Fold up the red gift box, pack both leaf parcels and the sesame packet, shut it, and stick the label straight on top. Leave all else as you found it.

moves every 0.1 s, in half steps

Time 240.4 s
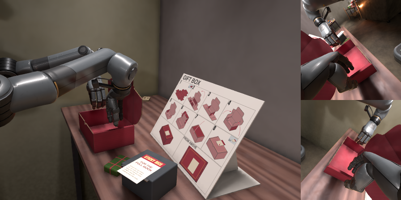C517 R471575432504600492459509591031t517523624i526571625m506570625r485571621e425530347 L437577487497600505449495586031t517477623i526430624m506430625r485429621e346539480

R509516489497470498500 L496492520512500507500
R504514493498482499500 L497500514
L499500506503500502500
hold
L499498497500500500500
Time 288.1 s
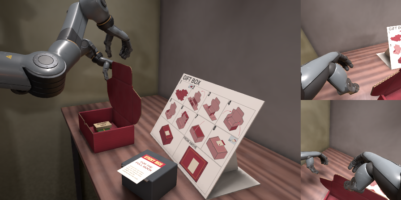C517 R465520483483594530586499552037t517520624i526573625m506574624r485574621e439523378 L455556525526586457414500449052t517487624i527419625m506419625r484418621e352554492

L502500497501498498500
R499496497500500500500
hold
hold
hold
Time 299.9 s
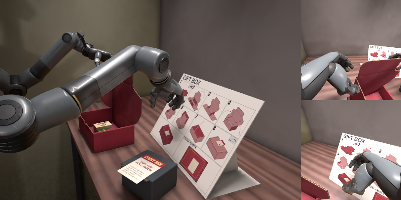C517 R513557432474587542586500551051t517513623i527581624m506581624r484581621e438541343 L453536500537572441415502448051t517490624i526423625m506423624r485423621e344560491

L528430454529500518500t500494500
L540464433529500518500t500495500
L529486452519500511500t500496500
hold
hold
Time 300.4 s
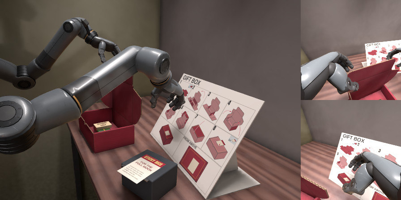C517 R514557432474587543586500551051t517513623i527581624m506581624r484581621e438541343 L459529490529584454414502448045t517484624i526423625m506423624r485423621e355549494

hold
hold
L502500497
L503500495
L502500497
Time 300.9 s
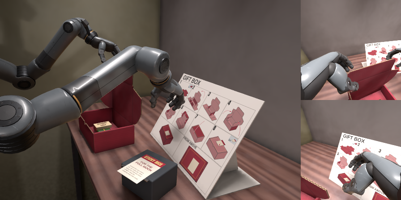C517 R514557432474587543586500551051t517513623i527581624m506581624r484581621e438541343 L459529490529584454414502448044t517484624i526423625m506423624r485423621e355550494

hold
hold
hold
R496502507 L517502473505500503500t500495500i500505500m500505500r500505500
R492502514 L533504445508500507500
R493504517 L541504434510500508500t500495500i500505500m500505500r500505500
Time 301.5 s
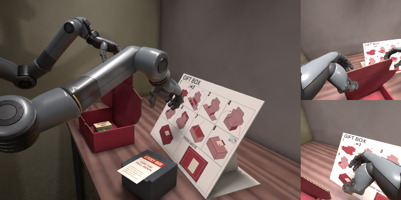C517 R513557433474587542586500551051t517513623i527581624m506581624r484581621e438541344 L461530486528585456414502448040t517482624i526425625m506425624r485425621e358548492

R494504515 L541504434510500508500t500495500i500505500m500505500r500505500
R494504515 L540504435510500506500t500496500i500505500m500505500r500505500
R491502516 L538504436510498506500t500496500i500505500m500505500r500505500
R491502516 L538504436510498508500t500495500i499505500m500505500r500505500
R491504516 L540504435510500508500t500495500i500505500m500505500r500505500
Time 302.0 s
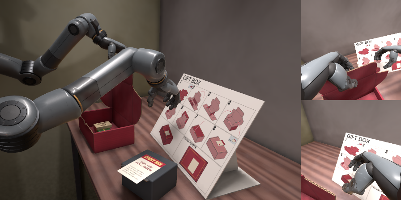C517 R511558438474587542586500551051t517513623i527581624m506581624r484581621e438542346 L473531467521591465415500448025t517475624i525433625m506433624r486434621e369542485

R494504515 L540504435510500506500t500495500i499505500m500505500r500505500
R494504515501498503500 L536504440510500506500t500495500i499506500m500505500r500505500
L523502462t500495500i499506500m500505500r500505500
R498500503500500500500 Lt500495500i499506500m500505500r500505500
Lt500495500i499506500m500505500r500505500
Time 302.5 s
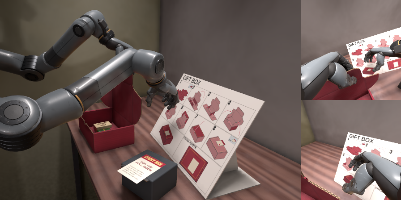C517 R510559441473586542585501552051t517513623i527581624m506581624r484581621e438542348 L481533455517594471415499448010t517467624i525442625m506441625r486441621e377536478

Lt500495500i499506500m500505500r500505500
Lt499494500i499506500m500505500r500505500
Lt499494500m500505500r500505500
Lt500492497i500506498m500502499r501506500
Lt503476489i499514493m500505496r500504498
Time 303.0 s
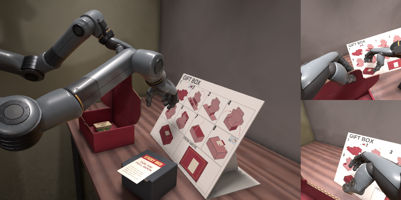C517 R510559441473587542585501552051t517513623i527581624m506581624r484581621e438542348 L481532455518594471415500448000t516463625i524447626m506447625r487447622e377536478

Lt506462479i498522488m500509494r501507497
Lt507459476i498524487m500510494r501508496
Lm500511495r501507497
hold
Li498525487
Lm500511494
L497498501
L496498503
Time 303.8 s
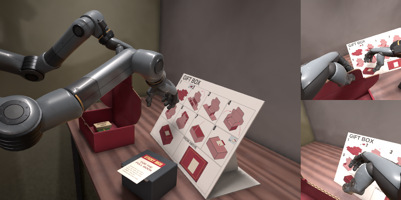C517 R510559441473587542585501552051t517513623i527581624m506581624r484581621e438542348 L481532455517594471414500448000t516461623i524448625m506447624r487448621e377536478

hold
hold
hold
R476500498501500498500 L498504499
R453500494502500497500 L498508499
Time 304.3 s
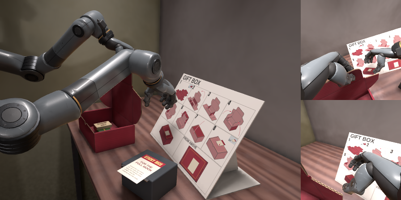C517 R508559441474587543585500552051t517513623i527581624m506581624r484581621e437543346 L480533456518594471415500448000t516461623i524448625m506448624r487448621e376537478

R449500485504500500500 L498508499
R456500480509498505500
R456504485516498509500 Lt509461477m500510495
R455504491518500512500t500497500
R454504500522500514500
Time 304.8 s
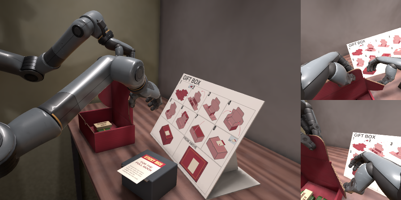C517 R494559437469579553586499552049t516515623i527581624m506581624r484581621e431551336 L480533456518594471414500448000t517461623i524448625m506448624r487448621e376537478

R455504511524498515500t500496500
R461506522525498516500t501495500
R468506528527500517500
R476504530529500518500t502495500
R481504531527500517500e483522511
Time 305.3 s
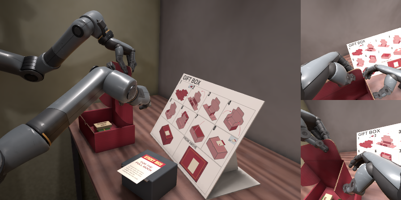C517 R484559444458557570585499552053t516511623i527581624m506581624r484581621e423560336 L480533456518594471414500448000t517461623i524448625m506448624r487448621e376537478

R490502522516500509500
R497500510505500503500 L500508500
Rt502500501
hold
Rt501503500i500497500m500498500r500497500
R501500507t500505500i500495500m500495500r500495500
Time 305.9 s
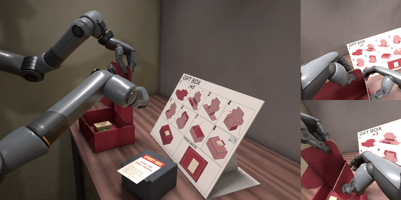C517 R483559446456553573585499552053t517510624i527580624m506580624r484580621e422562336 L480533456518594471414500448000t517461623i524448625m506448624r487448621e376537479

R499500513502500501500 Li498525486r501508496
R500500516503500502500t500506500i500495500m500495500r500495500
R500500516i500496500m500496500r500495500
R500500516503500502500i500496500m500496500r500495500
R500500516t501505500i500496500m500496500r500495500
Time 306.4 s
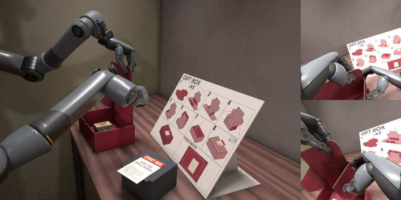C517 R483559450455550574585499553044t516512624i526573624m506573624r485572621e422562339 L480533456518594471414500448000t517461623i524448625m506448624r487448621e376537479

R502498517502502501500t501501500i500496500m500496500r500495500
R502498517502502501500t501500500i500496500m500496500r500495500
R500498516503500502500i500496500m500496500r500495500
R500498516503500502500i500496500m500496500r500495500
R499498518503500504500i500496500m500496500r500495500
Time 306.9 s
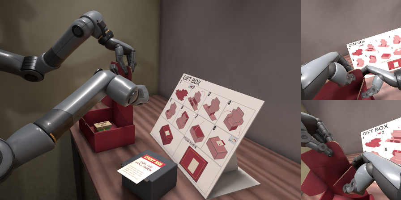C517 R483558454454548575585498553039t515511624i525567624m506567624r486565621e423562342 L480533456518594471414500448000t517461623i524448625m506448624r487448621e376537479

R498500515i500496500m500496500r500495500
R500502509i500496500m500496500r500495500
Ri500496500m500496500r500495500
Ri500496500m500496500r500495500
Ri500496500m500496500r500495500
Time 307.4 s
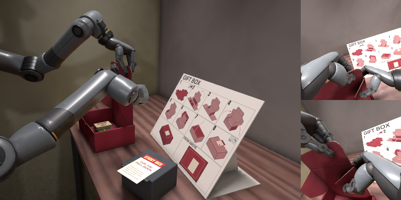C517 R483558456454547575585499553033t516511624i525561624m506561624r487557621e423562344 L480533456518594471414500448000t517461623i524448625m506448624r487448621e376537479

Ri500496500m500496500r500495500
Ri500496500m500495500r500495500
Ri500496500m500495500
Ri500495500m500495500
Ri500495500m500495500
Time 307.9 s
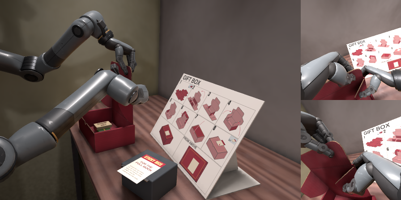C517 R483558456454547575585499553027t516511624i524555625m506554624r487552621e423562344 L480533456518594471414500448000t517461623i524448625m506448624r487448621e376537479

Rt501507500m500499500r500499500
Rt502515499i500497499m500499499r500498500
Rt503529495i499491495m500497497
Rt504541488i499484491m500492495
Rt505541484i499482490m500491495
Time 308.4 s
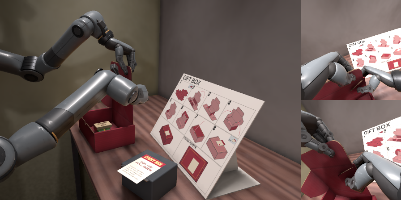C517 R482559456454547575585499553004t517529622i524549622m506550622r487550621e423562344 L480533456518594471414500448000t517461623i524448625m506448624r487448621e376537479

Rt504534485i498481490m500490496r501493497
Rt504534485i498477489m500487495r501492496 L498508499501498498500
R506500501t505535484i498476488m500486494 L493510496509498489500
R505500503498500503500m500487494 L488510493514498478500
R505502503497500505500t505537483r500495498 L484510491517498473500
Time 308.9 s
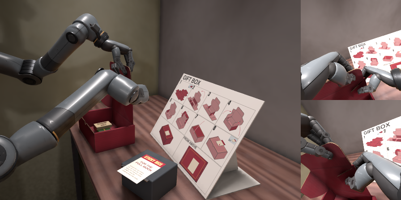C517 R483558456453547575585501553002t516528623i523546623m506547623r487548620e424561344 L479533455530593478416515448000t517461623i524448625m506448624r487448621e373541480

R507502504497500505500 L484512491519500469500
R507502504497502505500 L486514492519500469500
R507502504497502505500 L486516492518498471500e462536515
R509502505497502505500t506539482i498481489 L486520492518498471500
R510502506497500505500 L488522493518500471500
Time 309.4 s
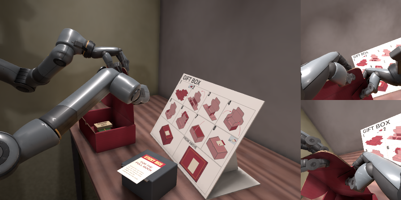C517 R483558457452547574585505553002t516527623i523544622m506546623r487548621e425560345 L476533453554584493424544453000t517460623i524447625m506447624r487448621e364551484

R511502504497500505500 L488526493518500471500
R511502504497502505500 L490530494518500471500
R511502504495502504500 L490534494518500471500
R511502504495502504500 L491540495518500471500e459534500
R511504504497502505500 L495544497516498472500e460530498
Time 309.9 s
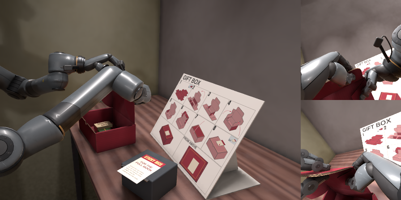C517 R484558457450547573585509553002t515527623i523544623m506547623r487548621e427559347 L473536452576565507441572464000t517460623i524447625m506447624r487447621e353559485

R511504504497502505500 L497550501516498472500
R510504503496500507500 L501558503517500473500
R508504502 L503560504515500476500
R506504501498500503500 L506548506507500488500t506461477m500512494r501507497
Rt507539482m500488492
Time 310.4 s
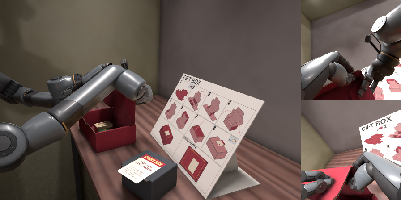C517 R486559458448547572584513552002t516527623i523545623m506547624r487548621e428557349 L472542451590541516463590477000t516460623i524447625m506445624r487445622e346565484

hold
L508530507
hold
hold
R503502499500500500500 L507516508488500518500
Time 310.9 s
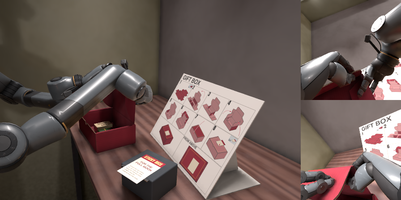C517 R486559458448547572584513552002t516527623i523545623m506547623r487548621e428557349 L472542451590541516463590477000t516460623i524447625m506445625r487444622e346565484

R501502498501500498500 L509504509481500531500
R499502497502502497500 L509498509479500534500
R499502497 L507494508479500534500
R499502497502500497500 L507490508479500534500e530476508
R499502497 L508490507480500532500
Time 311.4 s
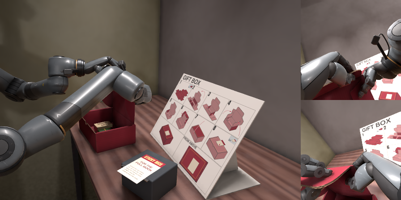C517 R485558458450547573585509552002t516527623i523545623m506547623r487548621e427559347 L473538452575566507441572463000t516460623i524448625m506446624r487446621e352562483

R499502497t507539482m500487491 L506496506486500522500
R501502498500500500500
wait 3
Rt506531489i499486493m500490494r500496498 Lt505469485i498519491m500508496r500504498
Rt502511498i500495498m500496498r500499499 Lt502489496i499507497m500503498r500502499
Rt500499500i500501500m500501500r500501500 Lt500501500i500499500m500499500r500499500
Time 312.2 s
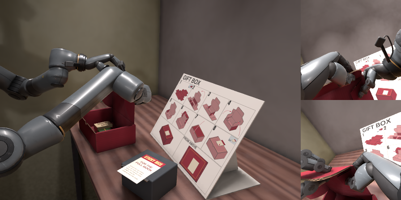C517 R485559457450547573585508553002t517527623i523546623m506547623r487548621e426559347 L474537452571570504436566461000t516461623i524448625m506446624r487446621e355559484

Ri500501500m500501500r500501500 Lt500501500i500499500m500499500r500499500
Rt500499500i500502500m500502500r500502500 Lt500501499i500498500m500498500r500498500
Rt500499499i500502499m500502499r500503500 Lt500501499i500498500m500498500r500497500
Rt500496499i501509500m500508500r499508500 Lt500505499i501493499m500494500r499494500
Rt500493500i502518502m500517501r499513500 Lt500511500i501486499m500487500r499490500
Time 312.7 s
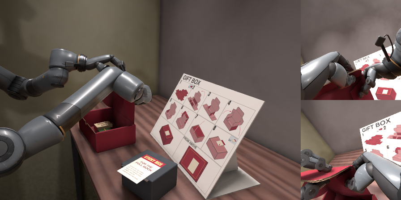C517 R485559457450547573585509552011t516522623i524549623m506551623r487552621e426559347 L474538452571571504436566460005t516464623i524444625m506442624r486442621e355560483

Rt500488500i502520501m500521501r498517501 Lt500515501i502480499m500485500r499490499
Rt501483500i502523501m500522501r498518500 Lt501517501i502476498m500478499r499487500
Rt501479499i502522500m500520500r498519500 Lt501518501i502482500m500481500r499484500
Rt501476498i502522501m500520501r498521500 Lt500516500i501488500m500485500r499486501
Rt501480497i501515500m500515500r498518500 Lt500510500i500495501m500494501r499487500
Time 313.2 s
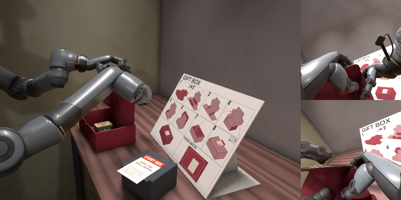C517 R485559457450547573585509552069t517497622i527583625m506582625r485580621e426559347 L474538452570571504436566460056t517488624i527416624m506416624r485421621e355560483

Rt501486498r499512500
Rt501494499i500503500
Rt500500501
Rt500505502m500501500
Rt500508502
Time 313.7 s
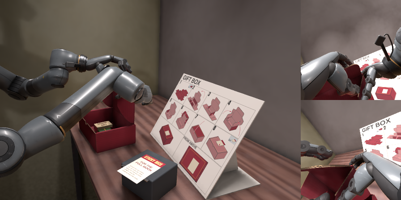C517 R485559457450547573585509553090t517484621i528591625m506591625r483591621e426559347 L474538452570571504436566460062t517492624i527414624m506414625r484414621e355560483

Rt500509502
Rt500509502
Rt500508501
Rt500507501
Rt499506501
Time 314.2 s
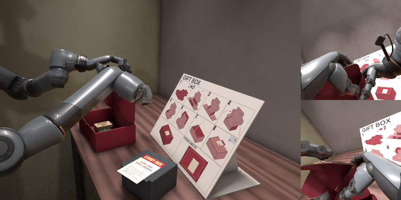C517 R485559457450547573585509552079t518495623i528591625m506591625r483591621e426559347 L474538452570571504436566460062t517493624i527414624m506414625r484414621e355560483

Rt499505501
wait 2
Rt500502500
Rt500501500
hold
Rt500499500
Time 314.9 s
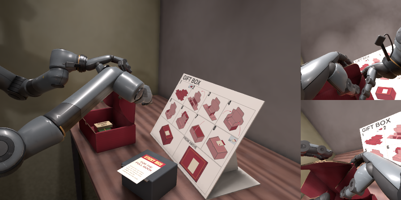C517 R485559457450547573585509552076t517498624i528591625m506591625r483591621e426559347 L474538452570571504436566460062t517493624i527414624m506414625r484414621e354560483

hold
hold
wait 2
Rt500500501
hold
hold
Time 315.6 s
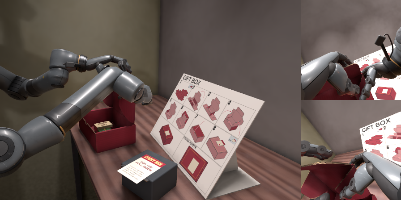C517 R485559457450547573585509552079t516496624i528591625m506591625r483591621e426559347 L474538452570571504436566460062t517493624i527414624m506414625r484414621e355560483

Rt501500500
hold
Rt501500499
hold
Rt500501499
hold
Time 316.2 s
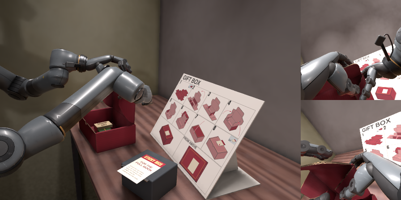C517 R485559457450547573585509552079t517496623i528591625m506591625r483591621e426559347 L474538452570571504436566460062t517493624i527414624m506414625r484414621e355560483

hold
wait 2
R501500494 L497498498
R514500462502498492500 L478484495496500507500
R528502429503496486500t501501501 L460470489493500512500
R535508421494494485500t500501501 L453462485492498514500
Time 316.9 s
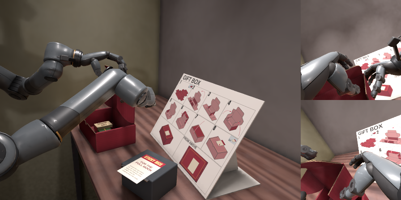C517 R489560447452550572584503554078t517497623i528591625m506591625r483591621e426559342 L468534451566575501432560458062t517492624i527414624m506414625r484414621e354559484

R536516435482492488500 L457462487491498516500
R518528471476486494500t500502500 L481464497489498517500
R498536503475480500500t500504500 L510464508489498517500e539468496
R490540517474476502500t500505500 L533466514490500517500
R487540520474476502500 L547466519490500517500
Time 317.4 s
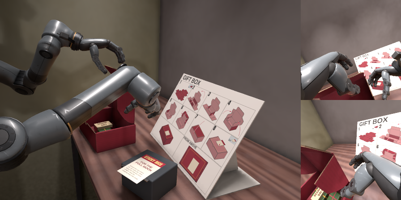C517 R491568442445564553576512564074t517500624i528591625m506591625r483591621e431552343 L467526451555583495425546452062t517492624i527414624m506414625r484414621e363553482

R485540519475476500500 L551472519490500515500
R483542518477476501500 L552476522490500515500
R472552517481480501500 L551484528489500517500
R463560514486486501500 L546494528489500517500
R468546508 L531508519494500510500
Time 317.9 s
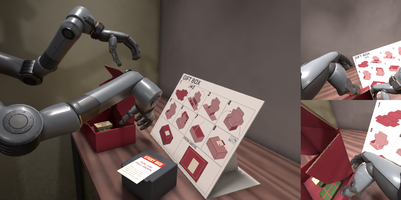C517 R484581446436571529562526574073t517502624i528591625m506591625r483591621e434549353 L480521457541590485419528449062t517492624i527414624m506414625r484414621e374541479

R486520501 L516518509498500503500
R492508498498500499500 L508522507499498502500
R494510499 L508524507499498502500
R497512501 L510526508497500501500
R500512500 L510524508497500501500
